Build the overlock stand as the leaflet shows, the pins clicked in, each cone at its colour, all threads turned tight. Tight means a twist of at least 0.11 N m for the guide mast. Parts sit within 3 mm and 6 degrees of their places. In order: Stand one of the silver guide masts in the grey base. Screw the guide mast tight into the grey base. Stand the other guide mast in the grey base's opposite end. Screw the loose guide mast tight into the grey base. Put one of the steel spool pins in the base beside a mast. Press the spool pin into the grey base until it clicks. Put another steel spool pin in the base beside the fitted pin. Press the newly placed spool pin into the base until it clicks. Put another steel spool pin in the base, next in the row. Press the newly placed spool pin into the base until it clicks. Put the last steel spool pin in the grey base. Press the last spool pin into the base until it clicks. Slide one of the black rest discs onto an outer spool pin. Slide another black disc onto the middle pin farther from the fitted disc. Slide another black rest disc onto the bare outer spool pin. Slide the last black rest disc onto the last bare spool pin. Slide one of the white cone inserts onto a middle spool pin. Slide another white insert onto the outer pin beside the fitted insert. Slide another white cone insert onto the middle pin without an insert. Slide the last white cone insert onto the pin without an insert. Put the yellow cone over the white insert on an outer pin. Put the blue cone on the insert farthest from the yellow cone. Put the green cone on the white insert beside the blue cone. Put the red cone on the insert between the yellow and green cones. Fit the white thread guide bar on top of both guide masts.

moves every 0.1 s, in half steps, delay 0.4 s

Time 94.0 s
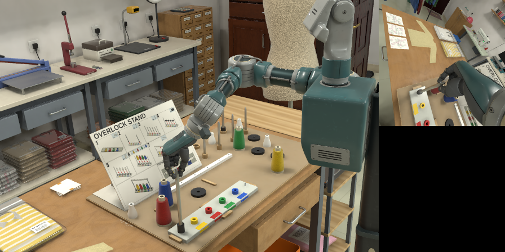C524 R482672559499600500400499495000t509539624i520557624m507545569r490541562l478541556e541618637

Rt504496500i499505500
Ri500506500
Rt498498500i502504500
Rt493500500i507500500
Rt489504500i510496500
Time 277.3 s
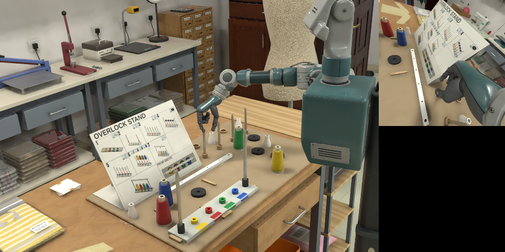C524 R508691687502597476401499488012t515527624i515566625m507543575r490540566l478539560e607640676

hold
R503512495
R506524493
R508536494500500502500e502510499
R505540495
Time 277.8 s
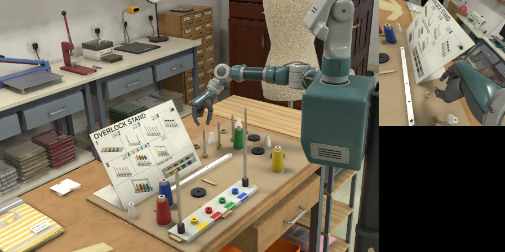C524 R504689694501598480400499490013t515527624i515566625m507543575r490540566l478539560e601639675

R503538497
R501530496
R501514496
R501504496
hold
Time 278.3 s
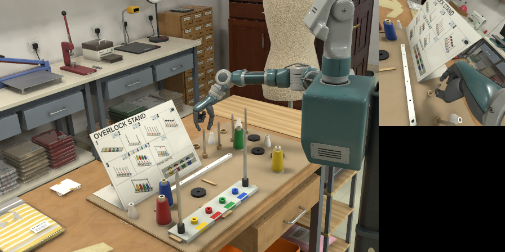C524 R505696694501598479400499490013t515527624i515566625m507543575r490540566l478539560e602641675

Rt500505500i500495500
hold
Ri500495500
Rt500504500i501494500
Ri501495500
Rt500504500i501494500
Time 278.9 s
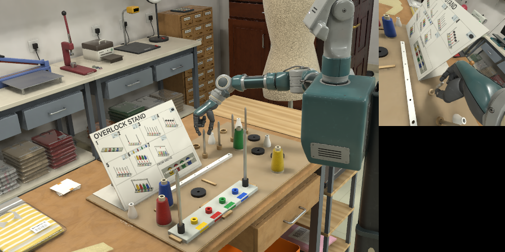C524 R505700694501598479400498490011t515528624i515565625m507543575r490540566l478539560e602643674

Rt500504500i500494500
Rt500501500i500496500
Rt501505498i501494497m500500499r500500499l500500499
Rt501510496i502489495m500500497r500500497l501500497
Rt502515495i503487494
